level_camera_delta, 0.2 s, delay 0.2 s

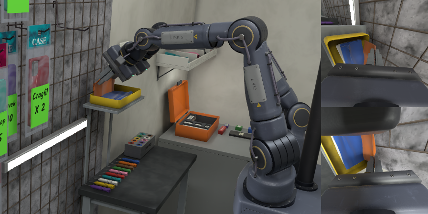R -129 338 1513, -68 71 19, -67 -70 23, 2. L -165 338 1409, -65 70 28, -67 -71 23, 2. Base. Camera 713, 3 28 96, 99 -10 0

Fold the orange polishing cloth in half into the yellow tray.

R502502499500500500501 L502502498500500500501 B500500500
